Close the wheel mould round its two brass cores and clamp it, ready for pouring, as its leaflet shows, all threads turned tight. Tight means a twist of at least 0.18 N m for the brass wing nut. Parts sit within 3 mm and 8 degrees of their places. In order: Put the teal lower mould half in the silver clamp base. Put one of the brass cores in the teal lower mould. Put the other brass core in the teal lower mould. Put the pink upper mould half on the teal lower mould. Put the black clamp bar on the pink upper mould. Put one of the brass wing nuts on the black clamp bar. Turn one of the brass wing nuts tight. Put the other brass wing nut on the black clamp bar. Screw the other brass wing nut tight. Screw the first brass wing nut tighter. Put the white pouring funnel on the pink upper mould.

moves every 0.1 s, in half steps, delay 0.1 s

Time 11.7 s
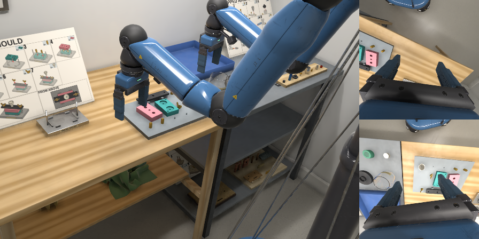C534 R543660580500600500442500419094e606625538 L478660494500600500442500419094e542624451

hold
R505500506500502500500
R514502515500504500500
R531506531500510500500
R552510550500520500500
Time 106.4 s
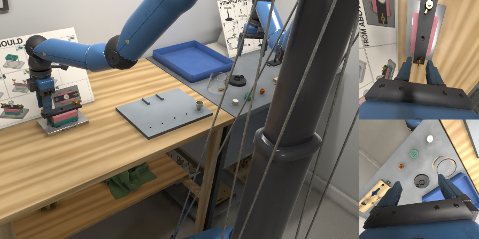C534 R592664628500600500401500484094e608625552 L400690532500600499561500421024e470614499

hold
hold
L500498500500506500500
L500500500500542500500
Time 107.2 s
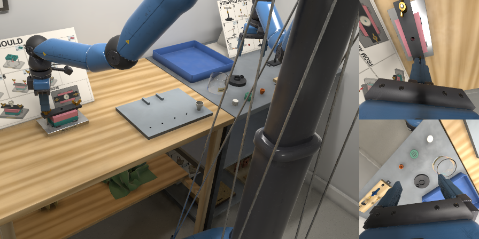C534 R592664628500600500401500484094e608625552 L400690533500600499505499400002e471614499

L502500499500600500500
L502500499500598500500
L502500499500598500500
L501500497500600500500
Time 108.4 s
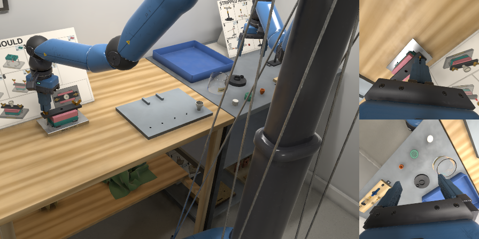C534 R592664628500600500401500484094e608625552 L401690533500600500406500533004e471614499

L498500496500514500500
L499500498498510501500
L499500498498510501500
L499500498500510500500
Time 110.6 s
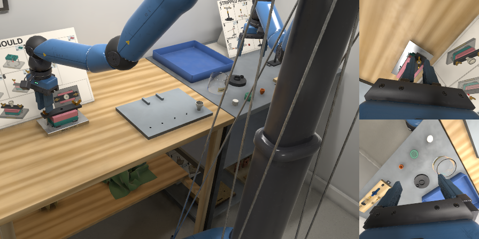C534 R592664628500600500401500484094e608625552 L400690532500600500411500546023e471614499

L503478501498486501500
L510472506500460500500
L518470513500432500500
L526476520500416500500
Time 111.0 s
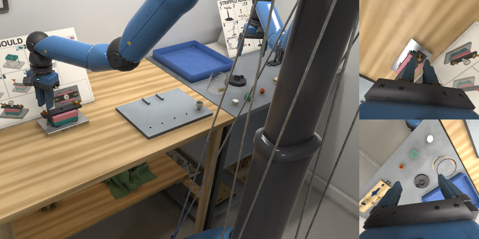C534 R592664628500600500401500484094e608625552 L402685534500600500403500525023e474616499

L530484523500410500500
L532492524500408500500
L530496523500406500500
L530496523500406500500
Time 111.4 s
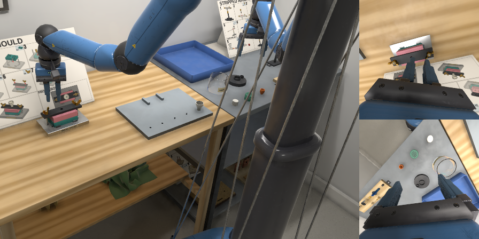C534 R592664628500600500401500484094e608625552 L408682539499600499409499458023e478618499

L529498521502408499500
L529500521502408499500
L530500523500408500500
L531500525499408498500
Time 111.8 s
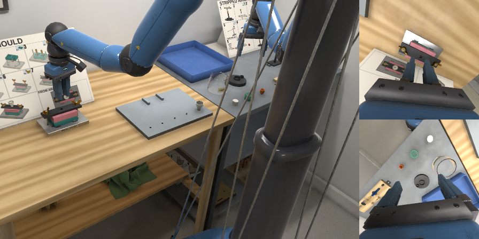C534 R592664628500600500401500484094e608625552 L415682544500600500459500409023e482620500

L531502525500408500500
L531506525500418500500
L527508522502432499500
L516510514502452499500
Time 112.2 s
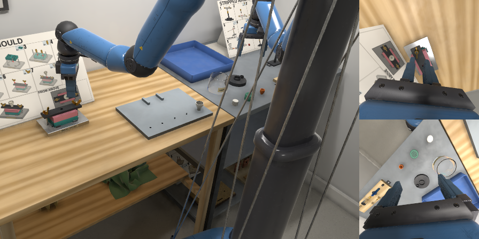C534 R592664628500600500401500484094e608625552 L421683550500600499523499403023e485620501

L509510504500472500500
L503506501500486500500
hold
hold
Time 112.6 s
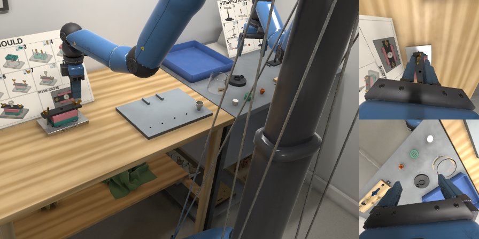C534 R592664628500600500401500484094e608625552 L423685551500600500542500409023e485620502

hold
L500506500500506500500
L500512500500510500500
L500518500500512500500
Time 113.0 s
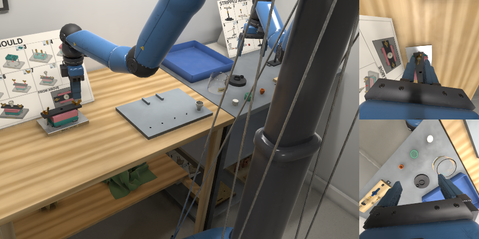C534 R592664628500600500401500484094e608625552 L423686551501600500538500408023e485620502

L500520500501510502500
L500516500501506502500
L502512499
hold
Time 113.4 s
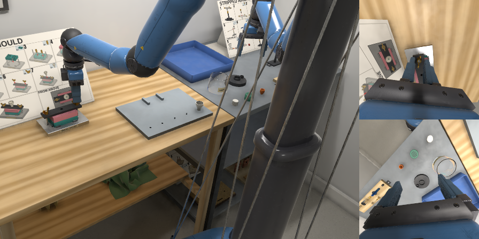C534 R592664628500600500401500484094e608625552 L423690551500600500533500406023e485620502

hold
L500500500500500500476
hold
hold
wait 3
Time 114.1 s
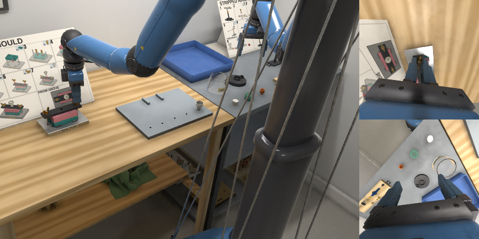C534 R592664628500600500401500484094e608625552 L423690551500600500533500406003e485620502

hold
hold
L500498500500542500500
L500500500500582500500
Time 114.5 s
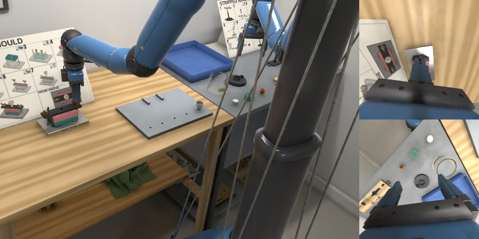C534 R592664628500600500401500484094e608625552 L423690551500600500521500402002e485620502

L500500500500596500500
L500500500500598500500
L500500500500598500500
L500500500500598500500
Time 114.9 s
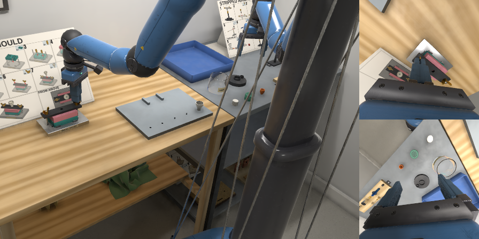C534 R592664628500600500401500484094e608625552 L423690551500600500450500414002e485620502

L500500500500598500500
L500500500500598500500
L500500500500598500500
L501500502500596500500
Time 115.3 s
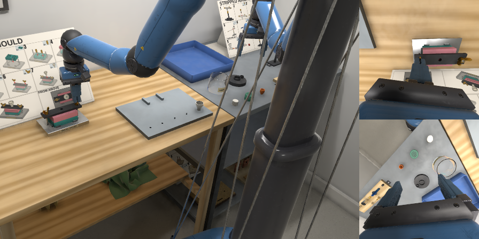C534 R592664628500600500401500484094e608625552 L423690551500600500404500471002e485620502

L501500502500582500500
L501500502500566500500
L501500502500552500500
L501500502500538500500
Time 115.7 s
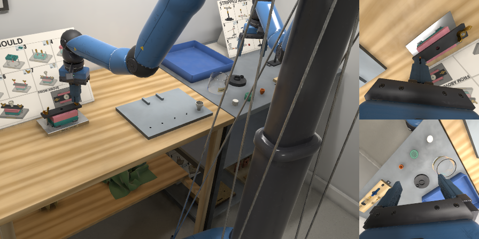C534 R592664628500600500401500484094e608625552 L423690551500600500402500521003e485620502

L501500502500524500500
L501500502500516500500
L501500502500512500500
L501500502500510500500
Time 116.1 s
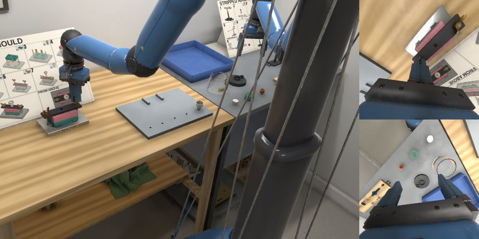C534 R592664628500600500401500484094e608625552 L423690551500600500405500532004e485620502

L501500502500508500500
L501500502500508500500
hold
hold
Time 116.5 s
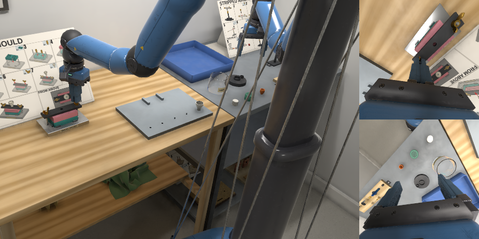C534 R592664628500600500401500484094e608625552 L423690551500600500406500535004e485620502

L501500502500504500519
hold
hold
hold
hold
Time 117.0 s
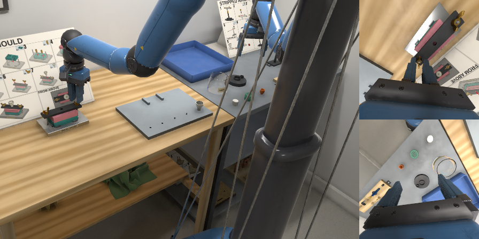C534 R592664628500600500401500484094e608625552 L423690551500600500407500536023e485620502

hold
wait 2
L501498497
hold
L499500498
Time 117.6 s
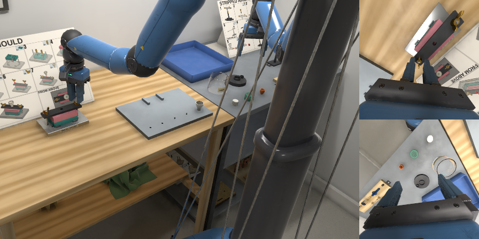C534 R592664628500600500401500484094e608625552 L423690551500600500407500536023e485620502

hold
hold
L503486501
L508474503500500500527
L535470507
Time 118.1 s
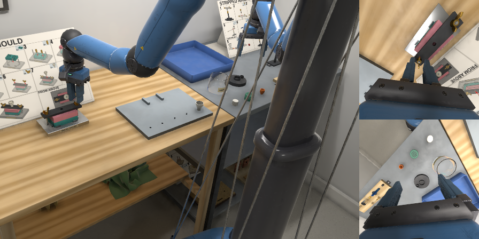C534 R592664628500600500401500484094e608625552 L423688551500600500407500536023e486621501

L567470513
L590480519
L601494523
L606500523
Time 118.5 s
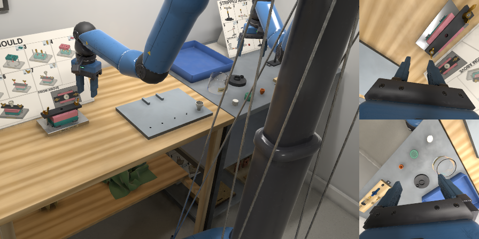C534 R592664628500600500401500484094e608625552 L439683555499600500407499536050e497625497

L606502523
L604504524
L606504523
L606504523
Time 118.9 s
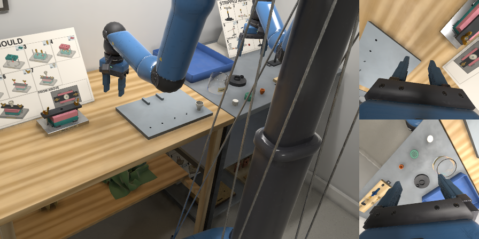C534 R592664628500600500401500484094e608625552 L462684560499600500407499536050e507628493

L606504523
L606504523
L604502524
L604504524
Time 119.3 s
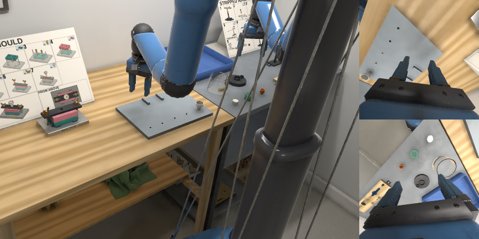C534 R592664628500600500401500484094e608625552 L485685565499600500407499536050e513629490

L605504525
L607502525
L607502525
L605504525
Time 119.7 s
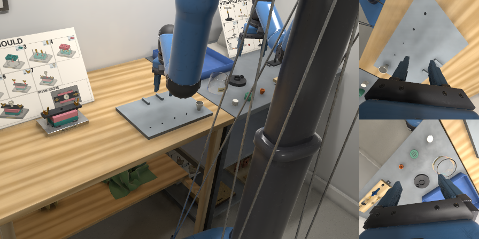C534 R592664628500600500401500484094e608625552 L509685571499600500407499536050e516628492

L604504524
L597508523501502497500
L587514521
L568520515
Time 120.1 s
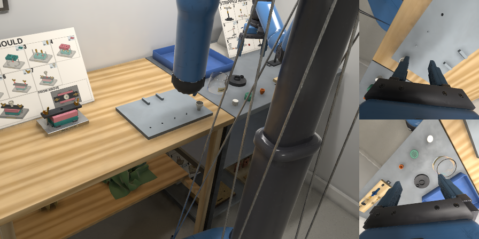C534 R592664628500600500401500484094e608625552 L530687576499600500407500537050e520627498

L548524511
L526524507
L511518504
L503508501
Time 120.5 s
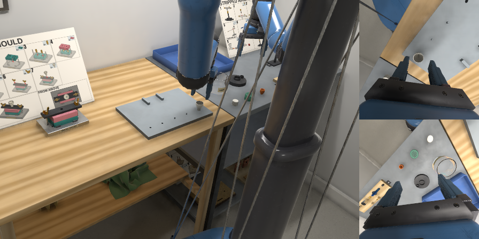C534 R592664628500600500401500484094e608625552 L540692578500600500407500537050e522626501

L500502500
hold
hold
hold
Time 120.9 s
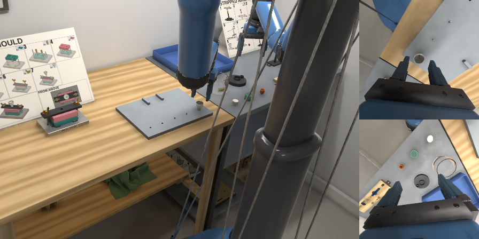C534 R592664628500600500401500484094e608625552 L540693578500600500407500537050e522626501

hold
hold
L501500502
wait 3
L500508500
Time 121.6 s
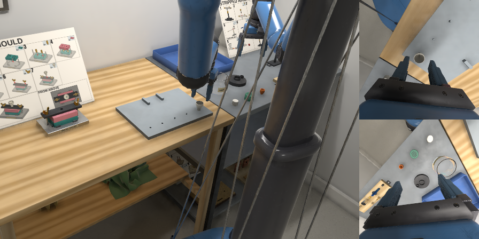C534 R592664628500600500401500484094e608625552 L540693579500600500407500537050e522626501

L499520498
L499528498500498500500
L500532500
L500526500
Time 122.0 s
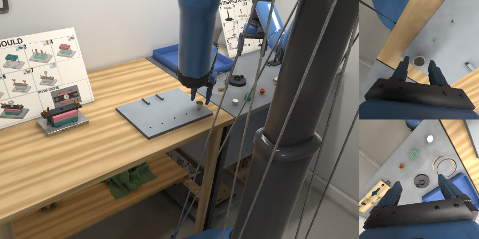C534 R592664628500600500401500484094e608625552 L540699579500600500407500536050e522626502

L500516500
hold
hold
L502500499500500500460
L502500499500500500460
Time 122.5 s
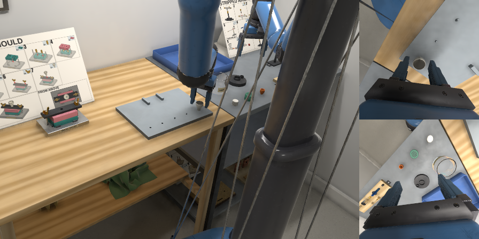C534 R592664628500600500401500484094e608625552 L540701579500600500407500536050e522626502

L500500500500500500460
hold
L500500500500500500460
L500498500500500500467
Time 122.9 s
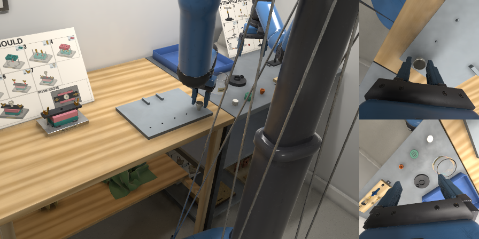C534 R592664628500600500401500484094e608625552 L540701579500600500407500536032e522626502

hold
hold
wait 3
L500488500
L499472498
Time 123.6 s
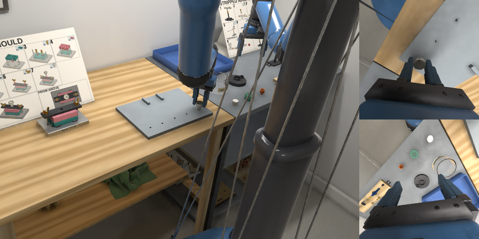C534 R592664628500600500401500484094e608625552 L540701579500600500407500536031e522626502

L491448496
L477430494
L450434485
L424448478
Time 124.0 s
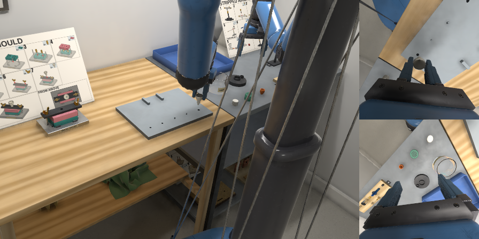C534 R592664628500600500401500484094e608625552 L536688578500600500407500536031e520627498

L407466475
L399484473
L396494472
L396496472
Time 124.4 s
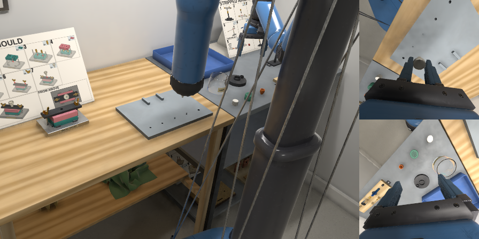C534 R592664628500600500401500484094e608625552 L516682572501600500407501536031e516629491

L398496471
L398496471
L396496472
L396496472
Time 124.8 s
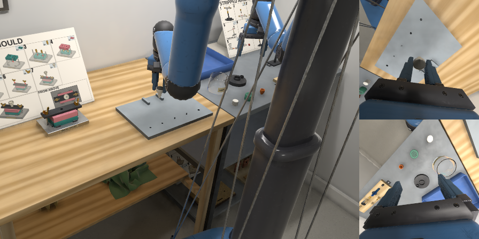C534 R592664628500600500401500484094e608625552 L493681565501600500407501536031e513629488

L396496472499498503500
L396496472
L398494471
L396494472
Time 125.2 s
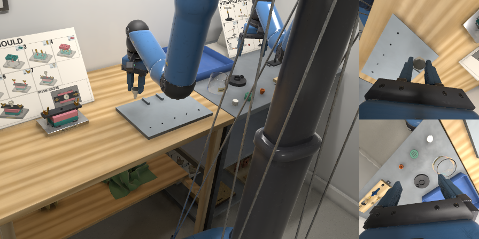C534 R592664628500600500401500484094e608625552 L470680559500600500407500536031e509628490

L396496472
L396496472
L396496472
L396494472
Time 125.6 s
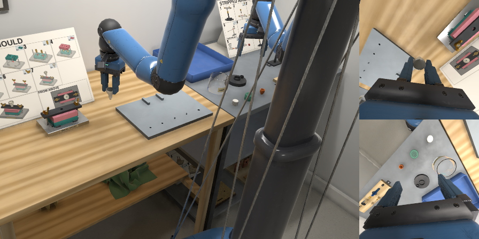C534 R592664628500600500401500484094e608625552 L448679552500600500407500536031e500627494

L396494472
L399496473
L406500474
L417504477
